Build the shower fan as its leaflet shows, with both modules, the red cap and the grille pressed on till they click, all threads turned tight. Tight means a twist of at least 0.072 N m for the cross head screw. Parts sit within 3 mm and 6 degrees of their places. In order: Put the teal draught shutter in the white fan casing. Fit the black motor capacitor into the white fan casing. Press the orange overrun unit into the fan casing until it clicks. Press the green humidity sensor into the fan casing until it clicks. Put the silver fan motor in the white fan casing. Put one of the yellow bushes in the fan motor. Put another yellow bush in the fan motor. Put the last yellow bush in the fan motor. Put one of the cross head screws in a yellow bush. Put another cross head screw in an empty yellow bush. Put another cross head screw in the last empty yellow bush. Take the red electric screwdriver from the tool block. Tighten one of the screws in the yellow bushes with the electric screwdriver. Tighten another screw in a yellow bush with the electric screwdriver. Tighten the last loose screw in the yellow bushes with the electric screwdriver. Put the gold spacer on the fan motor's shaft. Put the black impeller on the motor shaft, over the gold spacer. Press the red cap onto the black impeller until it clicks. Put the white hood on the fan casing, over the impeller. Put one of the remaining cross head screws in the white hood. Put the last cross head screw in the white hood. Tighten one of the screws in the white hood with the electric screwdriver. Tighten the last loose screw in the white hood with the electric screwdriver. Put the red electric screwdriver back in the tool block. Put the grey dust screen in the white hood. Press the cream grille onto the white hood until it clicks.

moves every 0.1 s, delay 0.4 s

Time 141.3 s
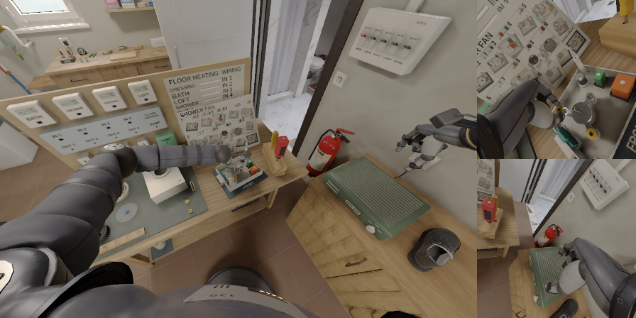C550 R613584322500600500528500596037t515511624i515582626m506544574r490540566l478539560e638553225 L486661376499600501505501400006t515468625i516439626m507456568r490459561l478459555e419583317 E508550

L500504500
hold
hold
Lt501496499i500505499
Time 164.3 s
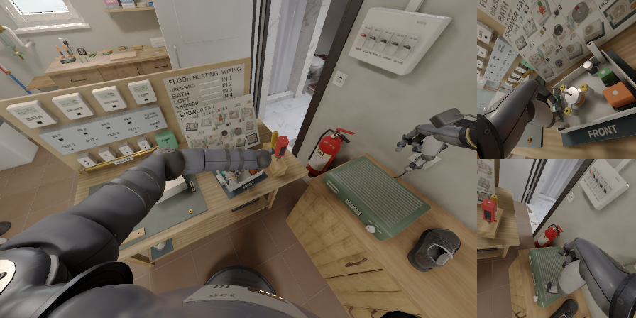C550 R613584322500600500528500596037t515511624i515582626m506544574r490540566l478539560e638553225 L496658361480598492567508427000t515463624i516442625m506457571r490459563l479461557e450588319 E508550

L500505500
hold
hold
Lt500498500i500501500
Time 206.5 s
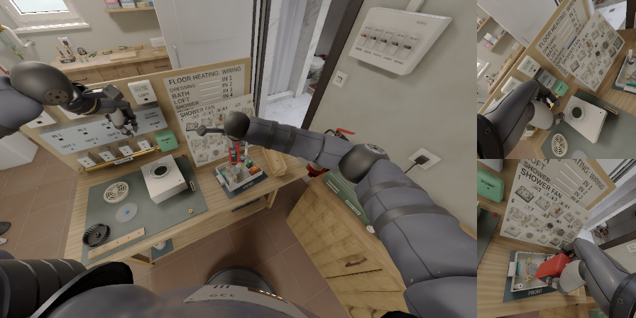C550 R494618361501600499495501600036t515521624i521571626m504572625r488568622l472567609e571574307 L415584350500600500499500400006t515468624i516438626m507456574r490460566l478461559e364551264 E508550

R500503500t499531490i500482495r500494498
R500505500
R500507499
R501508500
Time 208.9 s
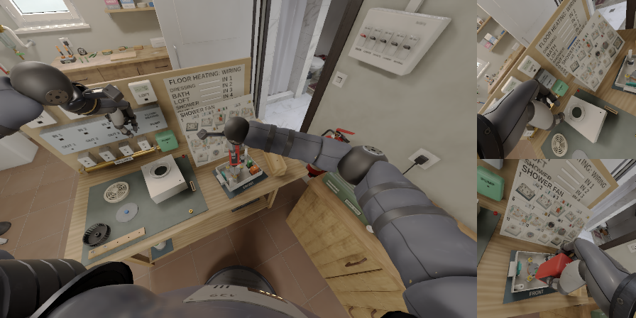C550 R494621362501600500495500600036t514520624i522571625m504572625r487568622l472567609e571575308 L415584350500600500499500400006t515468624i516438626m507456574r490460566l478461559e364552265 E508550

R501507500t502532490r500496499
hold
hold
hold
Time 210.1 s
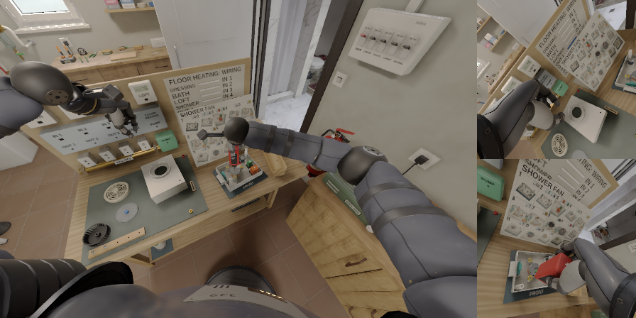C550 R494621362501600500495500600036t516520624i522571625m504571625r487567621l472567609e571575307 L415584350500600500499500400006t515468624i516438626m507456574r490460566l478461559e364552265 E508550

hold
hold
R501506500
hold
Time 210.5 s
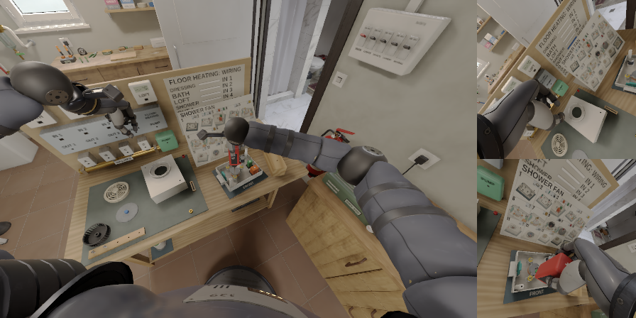C550 R494621362501600500495500600036t516520624i522571625m504571625r487567621l472567609e571575308 L415584350500600500499500400006t515468624i516438626m507456574r490460566l478461559e364552265 E508550

hold
hold
hold
hold
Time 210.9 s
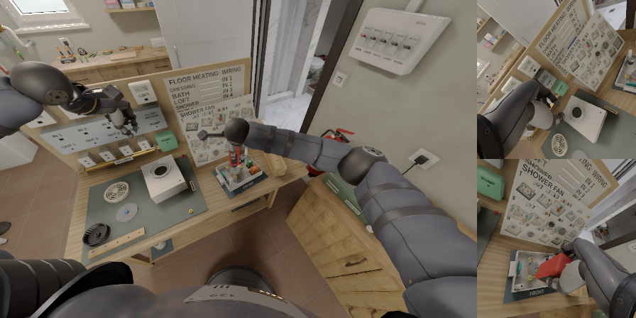C550 R494621362501600500495500600036t515520624i522571625m504571625r487568621l472567609e571575307 L415584350500600500499500400006t515468624i516438626m507456574r490460566l478461559e364552265 E508550

Rt511531491i498484496m499487497
R503506500499502499500t515531491i498485496
Rt518532491i498486496m498486496
hold
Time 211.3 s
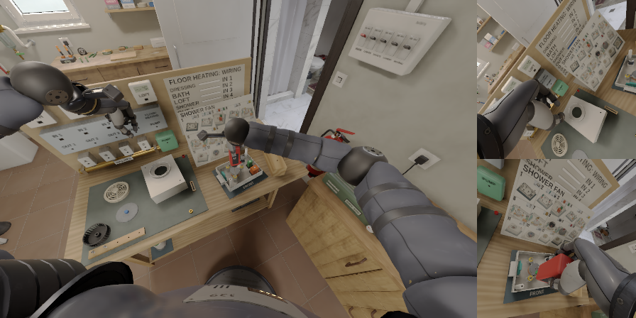C550 R494621362501600500494500600036t509521624i522570625m505573625r487568621l472567609e571575307 L415584350500600500499500400006t515468624i516438626m507456574r490460566l478461559e364552265 E508550

Rt520532490
Rt521533490
Rt522533490
R502506500499497500500t523534489
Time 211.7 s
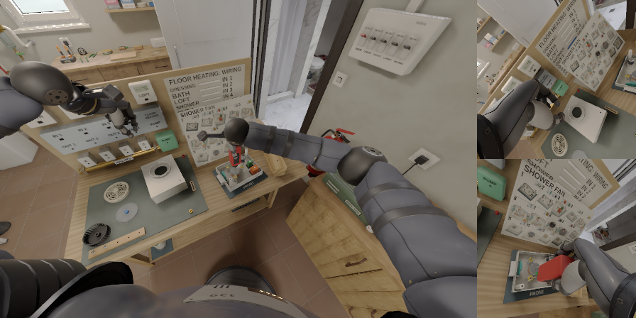C550 R494622362501600500494500600036t505521623i522568625m506574626r487568621l472567609e571575307 L415584350500600500499500400006t515468624i516438626m507456574r490460566l478461559e364552265 E508550

R502506500499490500500t524534489
R502506499499486500500
R501506499499484500500
R500506499499484500500t518534489i497483496r501497499
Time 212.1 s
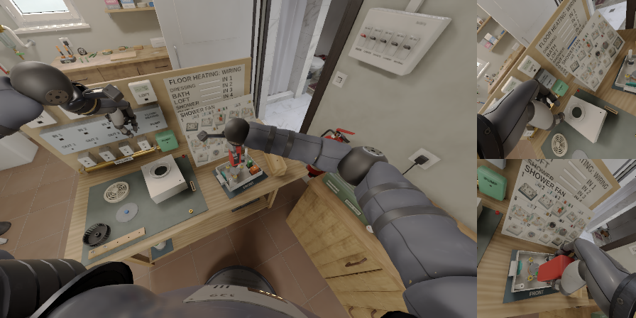C550 R494622362501600500493500600036t505520623i522568625m505574625r487568621l472567609e571575307 L415584350500600500499500400006t515468624i516438626m507456574r490460566l478461559e364552265 E508550

R500506499499484500500e509498498
R500506499500489500500t512533489i498481495m499489497e506498499
R500505500500496500500t509531490i499480494m500489497
R501503500
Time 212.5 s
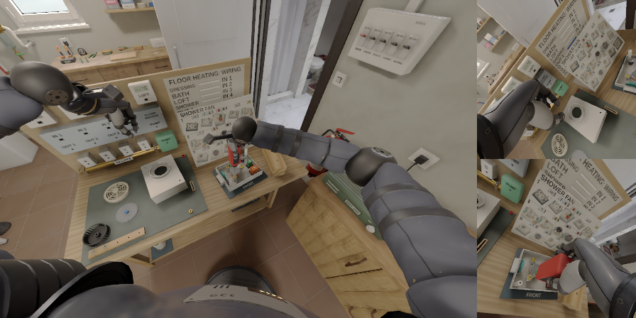C550 R494622362501600500471500596036t515520624i522571625m504573625r487565621l472567609e576575306 L415584350500600500499500400006t515468624i516438626m507456574r490460566l478461559e364552265 E508550

R501500500499501499500t505531490r500501501
R501497500
R501494500
R501491500t503531490r500502501
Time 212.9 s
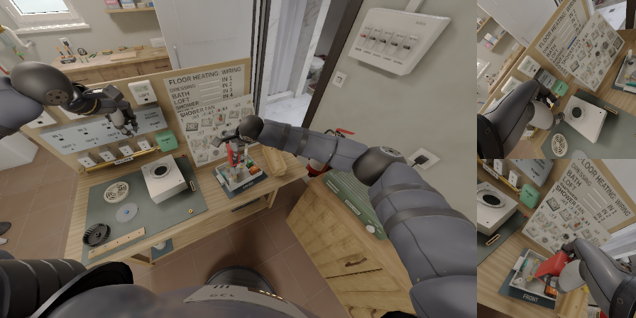C550 R494622361501600500455500589036t521521624i520572626m503572625r488562620l472567609e579574306 L415584350500600500499500400006t515468624i516438626m507456574r490460566l478461559e364552265 E508550

R500488500
R500480499
R499471499t498531490i500480495m501490497r500502500
R500468497
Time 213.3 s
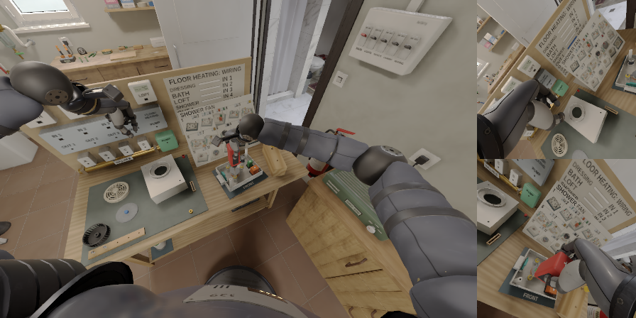C550 R495621361502600499455501589036t521522624i520573626m504572625r487562621l472567609e579573305 L415584350500600500499500400006t515468624i516438626m507456574r490460566l478461559e364551264 E508550

R500464499
R495462508500502500500t500530490r501499500
R488468518500506500500e480477508
R482486527499509500500
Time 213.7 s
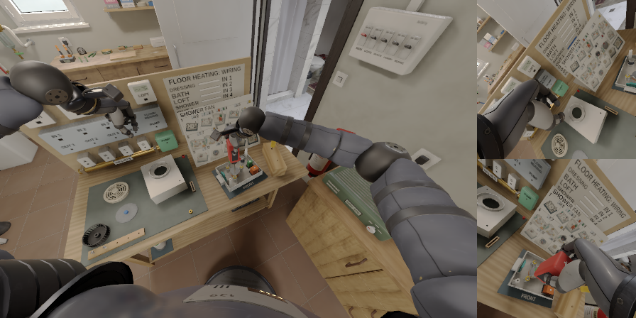C550 R494614361501600500455501590035t521522624i520573626m504572625r487562621l472567609e579570306 L415584350500600500499500400006t515468624i516438626m507456574r490460566l478461559e364551264 E508550

R479508532500511500500
R483525527500509500500
R490533517t503530490m500488496r501500500
R497531508
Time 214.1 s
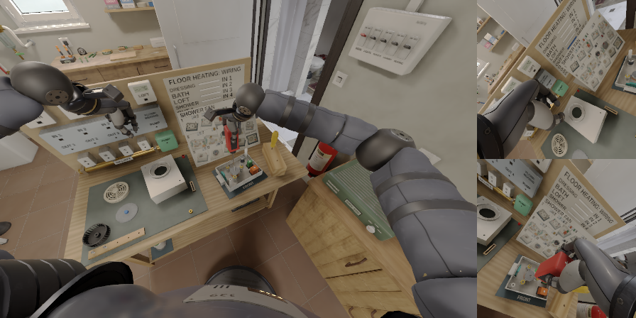C550 R492600365501600500459501591036t518522624i521573626m504573626r487564622l472567609e574562309 L415584350500600500499500400006t515468624i516438626m507456574r490460566l478461559e364551264 E508550

R500524502501500500500
R501514499
hold
hold
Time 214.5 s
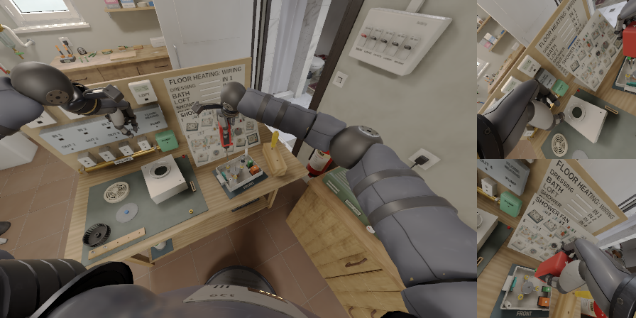C550 R485608375501600498470502595036t518522624i521573626m504573626r487564622l472567609e562564310 L415584350500600500499500400006t515468624i516438626m507456574r490460566l478461559e365551264 E508550

hold
hold
hold
hold
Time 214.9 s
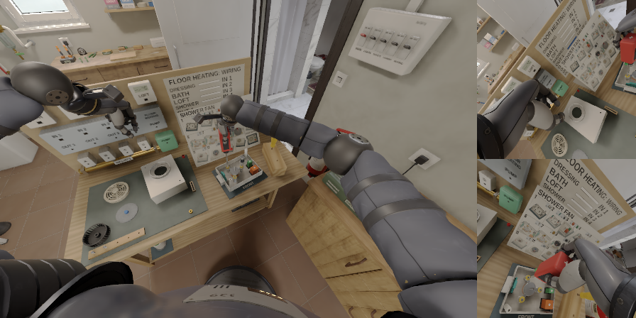C550 R485615376501600499470501595036t519522624i521573626m504573626r487563622l472567609e560568310 L415584350500600500499500400006t515468624i516438626m507456574r490460566l478461559e364552264 E508550

hold
Rt503530490
R500499500
hold
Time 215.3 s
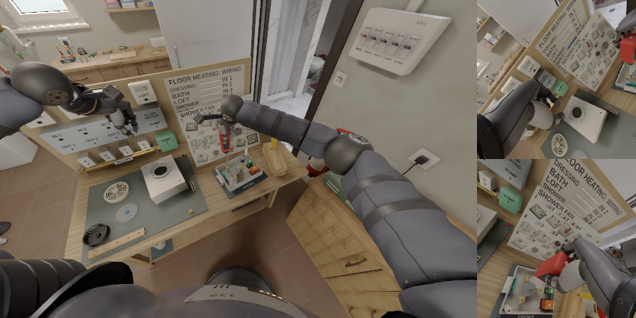C550 R485615376501600499470501595036t519522624i521573626m504573626r487563622l472567609e560568310 L415584350500600500499500400006t515468624i516438626m507456574r490460566l478461559e364551264 E508550

hold
R502500499501500501500
R503501499501500502500
R503505500501500502500
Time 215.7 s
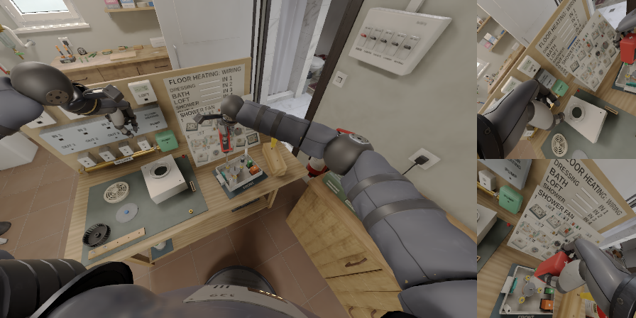C550 R485615376501600499470501595036t521522624i521573626m504573626r488563621l472567609e560568310 L415584350500600500499500400006t515468624i516438626m507456574r490460566l478461559e364552264 E508550

R501508500
R500508499
R500505499
R500503499
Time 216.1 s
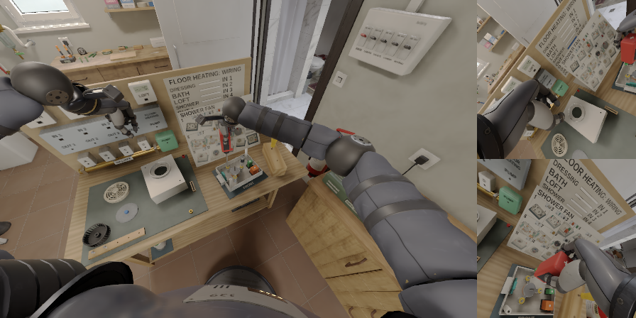C550 R486616376499600500470500595036t521522624i521573626m504572626r488563621l472567609e562569310 L415584350500600500499500400006t515468624i516438626m507456574r490460566l478461559e364552264 E508550

R500503500
R500503500
R500504499
R501506499
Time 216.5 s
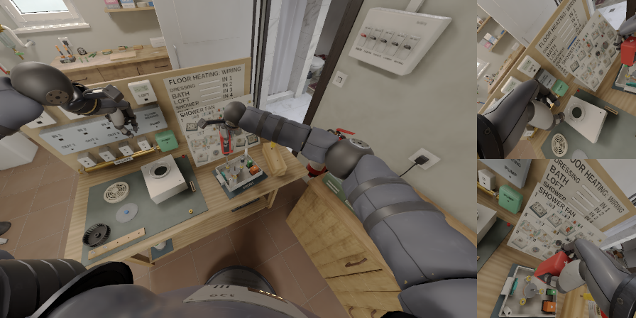C550 R486619376499600500470499595036t521522624i521573626m504572626r488563621l472567609e562571309 L415584350500600500499500400006t515468624i516438626m507456574r490460566l478461559e364551264 E508550

R501508499e501500500
R501508500
hold
hold
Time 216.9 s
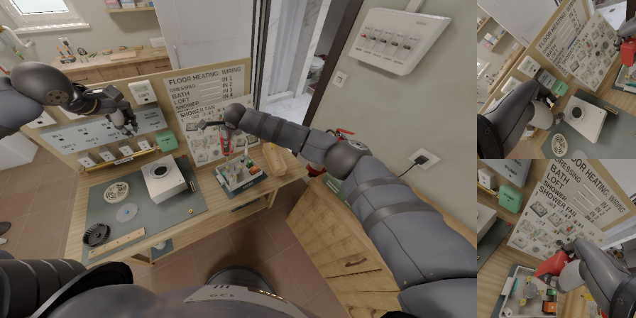C550 R485620377499600501470499595035t521522624i521573626m504572625r488563621l472567609e562572309 L415584350500600500499500400006t515468624i516438626m507456574r490460566l478461559e364552265 E508550

R501508500
hold
hold
hold
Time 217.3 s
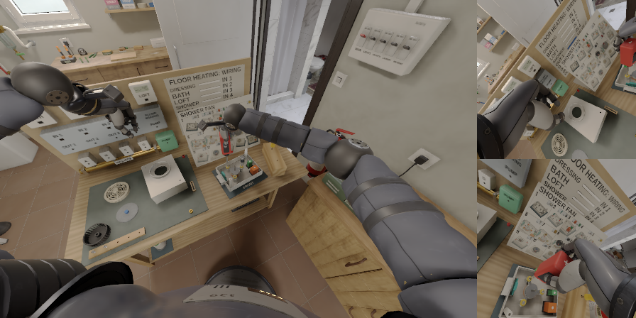C550 R485621377498600501470498595035t521523624i521574626m504572625r488562621l472567609e562572310 L415584350500600500499500400006t515468624i516438626m507456574r490460566l478461559e364552265 E508550

hold
hold
hold
R501508500
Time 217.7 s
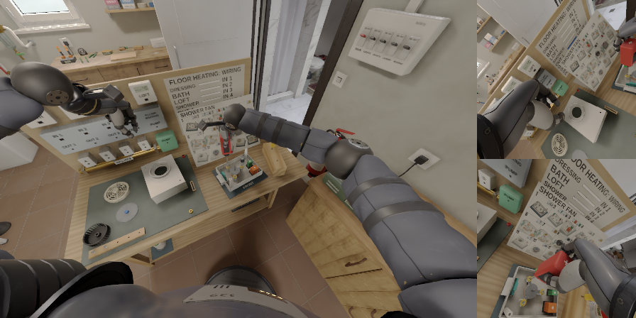C550 R485621377498600501470498595035t521523624i521574626m504572625r488562621l472567609e562572310 L415584350500600500499500400006t515468624i516438626m507456574r490460566l478461559e364552265 E508550

hold
hold
hold
hold
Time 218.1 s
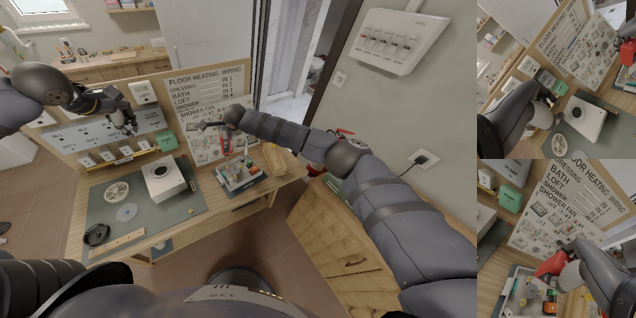C550 R485621377498600501470498595035t521523624i521574626m504572625r488562621l472567609e562572310 L415584350500600500499500400006t515468624i516438626m507456574r490460566l478461559e364552265 E508550

Ri499479494m500490497r500502500
hold
hold
Rr501500500
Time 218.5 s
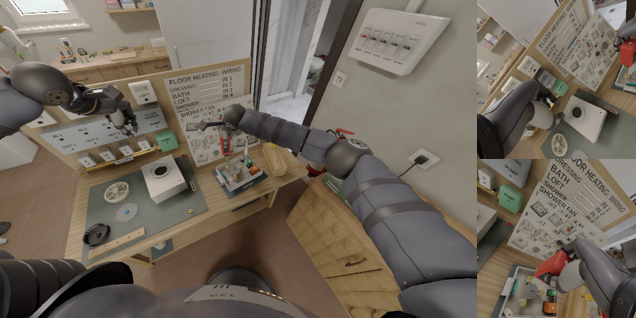C550 R485621377498600501470498595035t521523624i521574626m504572625r488562621l472567609e562572310 L415584350500600500499500400006t515468624i516438626m507456574r490460566l478461559e364552265 E508550

R502507500
hold
hold
R501507500
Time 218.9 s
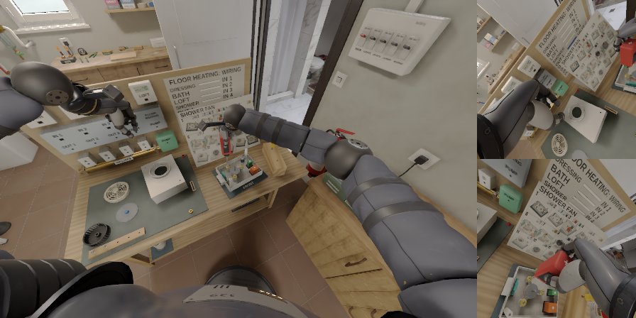C550 R485621377498600501470499595035t521523624i521574626m504572625r487563621l472567609e562572310 L415584350500600500499500400006t515468624i516438626m507456574r490460566l478461559e364552265 E508550

hold
R501507500
hold
hold
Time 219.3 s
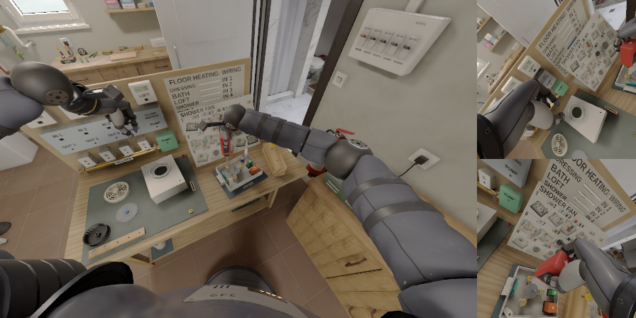C550 R485621377498600501470499595035t522523624i521573626m504572625r488562621l472567609e562572310 L415584350500600500499500400006t515468624i516438626m507456574r490460566l478461559e364552265 E508550

hold
R501507500t499529490r500501501
hold
hold
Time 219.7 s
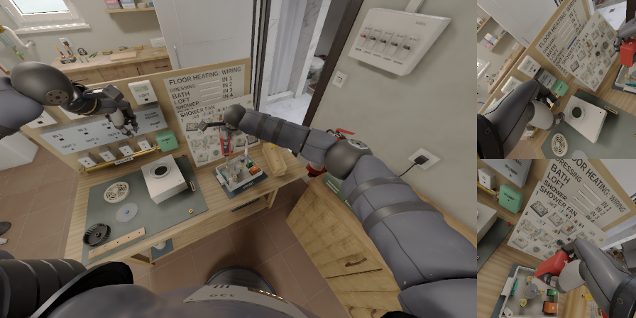C550 R485621377498600501470499595035t522523624i521573626m504572625r488562621l472567609e562572310 L415584350500600500499500400006t515468624i516438626m507456574r490460566l478461559e364552265 E508550

Rr500503501
hold
R502507500
Rr500501500
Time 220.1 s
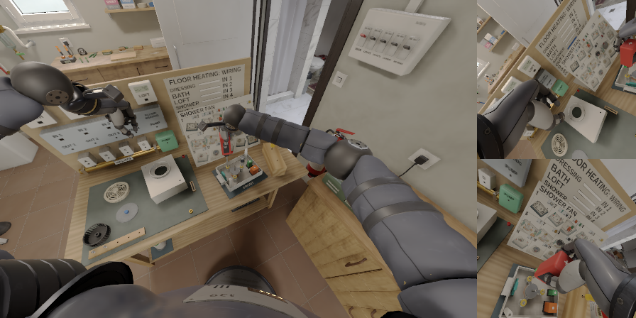C550 R485621377498600501470499595035t521522624i521573626m504572625r487562621l472567609e562572310 L415584350500600500499500400006t515468624i516438626m507456574r490460566l478461559e364552265 E508550

R501506500
hold
Rt503530490r501499500
hold
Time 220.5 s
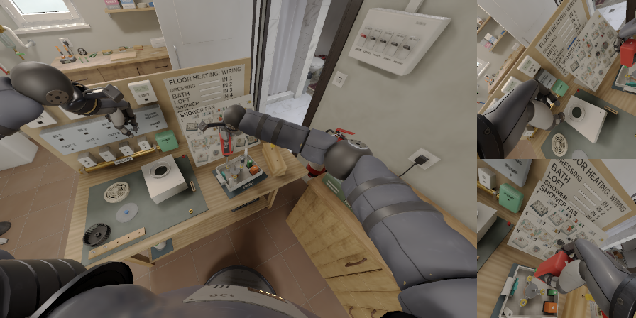C550 R485622377499600501470499595036t520522624i521573626m504573625r487563621l472567609e562572310 L415584350500600500499500400006t515468624i516438626m507456574r490460566l478461559e364552265 E508550

hold
Rt506530490
hold
R502507500t512531490i498482495r501496499
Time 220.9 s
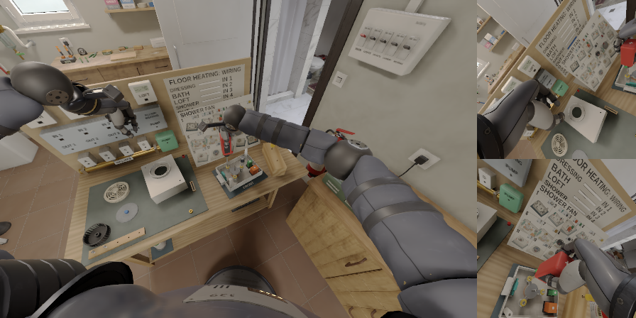C550 R485622377499600501470499595036t517522624i521573626m504573625r487564621l472567609e562572309 L415584350500600500499500400006t515468624i516438626m507456574r490460566l478461559e364552265 E508550

Rt515532490m499488497
R503506501t519533489i498484496
hold
R503506501499502500500t520534489
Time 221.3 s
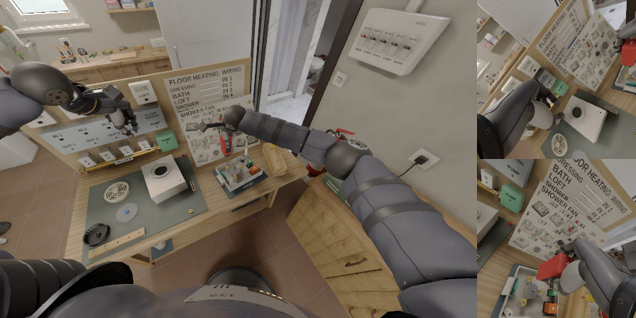C550 R485622377499600501468499595036t510521623i522570625m505574625r487566622l472567609e562572309 L415584350500600500499500400006t515468624i516438626m507456574r490460566l478461559e364552265 E508550

R503506501499496500500
R502506501499489499500
R502506501499486499500
R502506501499485500500t516533489i498483495m499489497r500499499
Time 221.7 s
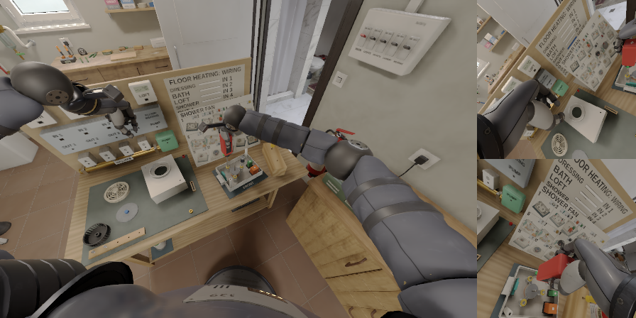C550 R485622377499600501467499595036t510521624i521570625m505574625r488566622l472567609e562572309 L415584350500600500499500400006t515468624i516438626m507456574r490460566l478461559e364552265 E508550

R501506500500485500500t514533489r500501500
R500506500500486500500
R500506500499491500500t510531489i499480494
hold
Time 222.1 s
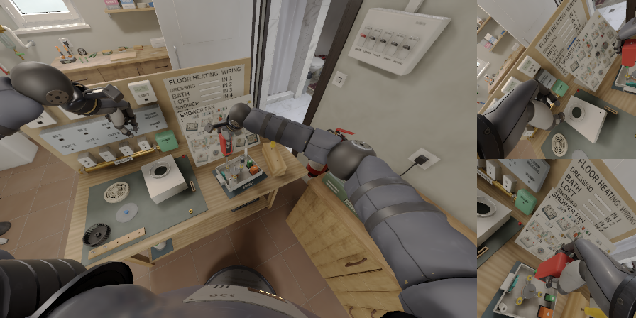C550 R485622377499600501450499587036t518521624i521571626m504573625r488563621l472567609e564572309 L415584350500600500499500400006t515468624i516438626m507456574r490460566l478461559e364552265 E508550

R501502500t505529490i500478494r500503501
R501499500
R501496500
R500493500
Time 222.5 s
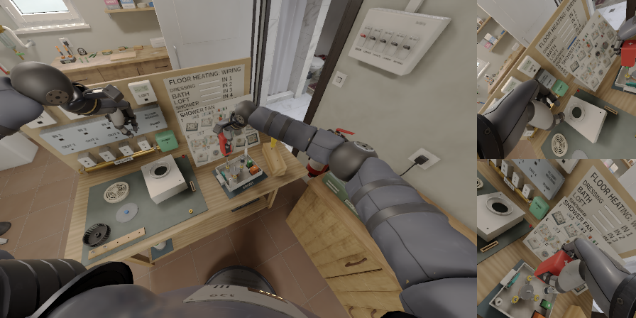C550 R485622377499600500435499576035t524523624i520574625m503572625r488561621l472567609e565573309 L415584350500600500499500400006t515468624i516438626m507456574r490460566l478461559e364552265 E508550

R500490500t503529490r500504501
R500486499
R500478499r500502500
R499468499t495529490i500479495m501490497r500500499e501482504
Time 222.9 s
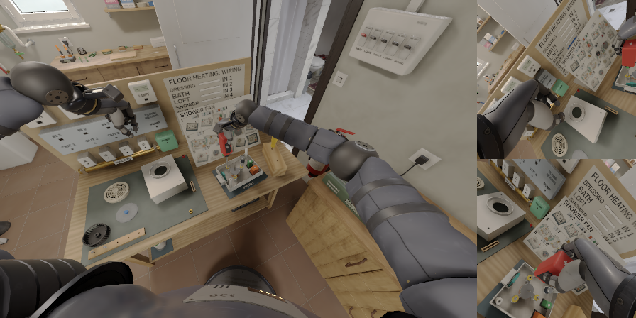C550 R486621376499600500435500576035t524523624i520574625m503572625r488562621l472567609e565573308 L415584350500600500499500400006t515468624i516438626m507456574r490460566l478461559e364551264 E508550

R500459497r500497499e502477504
R504462497e503480503
R514464501500503500500e511483501
R526474502499506500500e521486498
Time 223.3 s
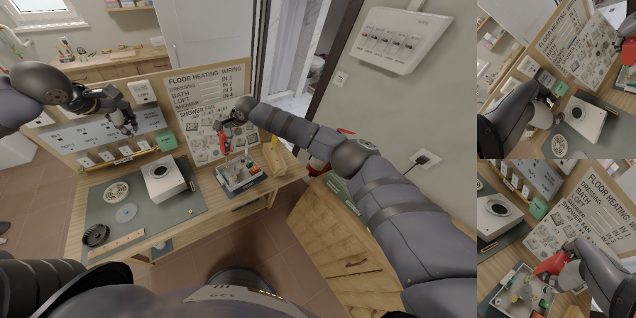C550 R485616376498600500436499577034t527523624i520574625m503570625r488565622l472567609e566571308 L415584350500600499499499400006t515468624i516438626m507456574r490460566l478461559e364551263 E508550

R536494502499508500500e526496496
R539513500500509500500e529507493
R530527499500506500500e522514493
R517532500t499530490i500480495r501496499
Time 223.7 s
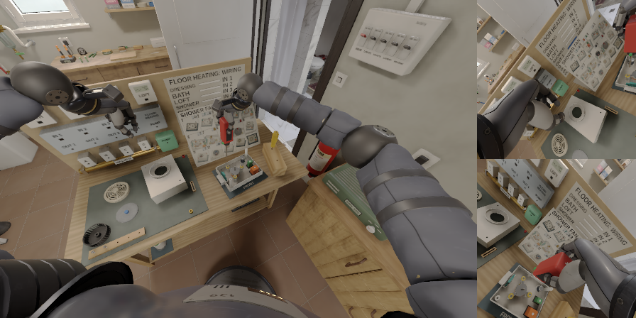C550 R490601377499600500438499579035t522522624i521573626m504572626r487565622l472567609e568562310 L415584350500600500499500400006t515468624i516438626m507456574r490460566l478461559e364551264 E508550

R506529501
R501522500
R500510499
hold
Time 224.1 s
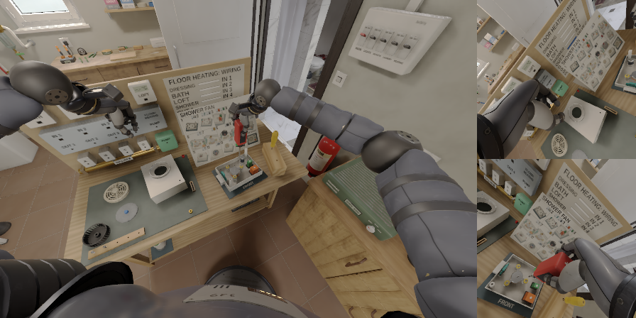C550 R503607377498600500446499584035t521522624i521573626m504572626r487565622l472567609e579564307 L415584350500600500499500400006t515468624i516438626m507456574r490460566l478461559e364552265 E508550

Rt500530490m500491497
hold
R499499500
R499499500
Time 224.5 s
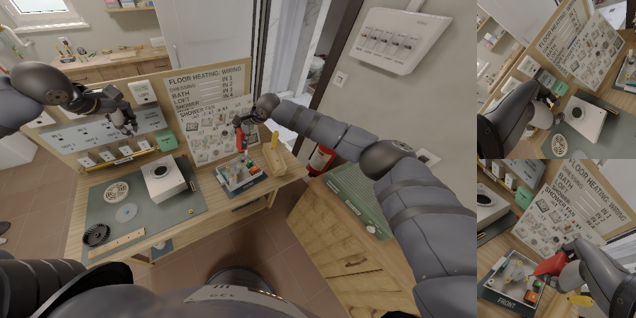C550 R504615377499600500446500584035t522522624i521573626m504572626r488565622l472567609e581569306 L415584350500600500499500400006t515468624i516438626m507456574r490460566l478461559e364551264 E508550

hold
hold
hold
R500500500501500498500t500530490i499480495r500497499
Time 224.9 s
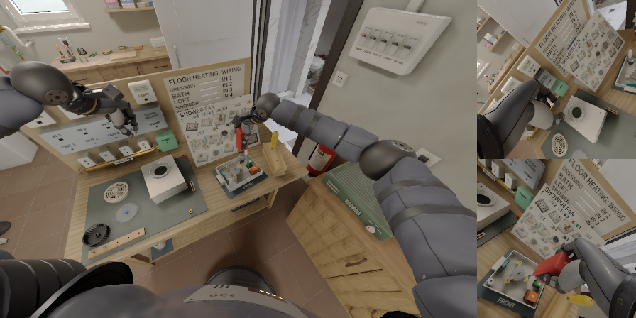C550 R504615377499600500446499584035t523522624i521573626m504571625r488565621l472567609e580569306 L415584350500600500499500400006t515468624i516438626m507456574r490460566l478461559e364551264 E508550

R500501500501500497500
R499501500501500497500
R499501500501500497500
R500504499
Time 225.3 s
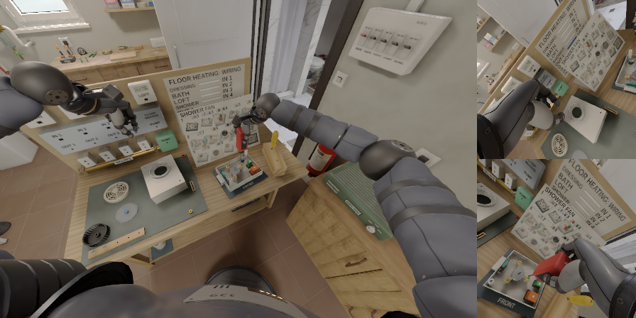C550 R504615377499600500446499584035t523522624i521573626m504571625r488565621l472567609e580569306 L415584350500600500499500400006t515468624i516438626m507456574r490460566l478461559e364552264 E508550

R501506499
R501506499
R500504500
R500503500
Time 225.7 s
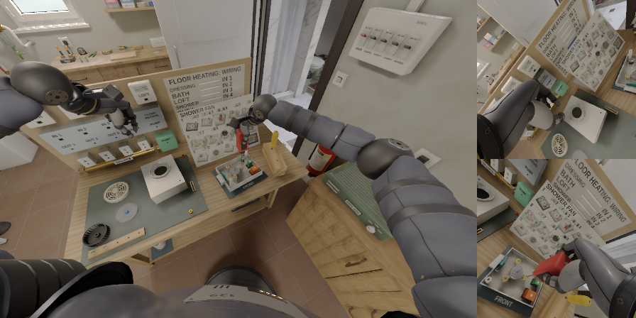C550 R504616377504600502446501584035t524522624i520573626m504571625r487564621l472567609e579569306 L415584350500600500499500400006t515468624i516438626m507456574r490460566l478461559e364551264 E508550

R500502499
R500503499
R500504499
R501506499
